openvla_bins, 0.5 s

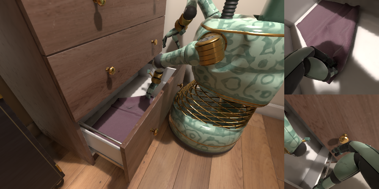R 170 -273 774, 21 66 72, -78 -33 53, 81, tips 13 -10 103, 18 89 104, 3 90 105. L 53 10 936, -1 59 81, 48 -71 52, 0, tips 14 -40 102, 19 -50 106, 4 -45 104. Camera 705, 0 -79 -61

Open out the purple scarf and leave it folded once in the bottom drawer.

128 128 128 128 128 128 255 128 128 128 128 128 128 128 128 128 128 128 128 128 128 128 66 124 165 144 129 103 138 128 112 133
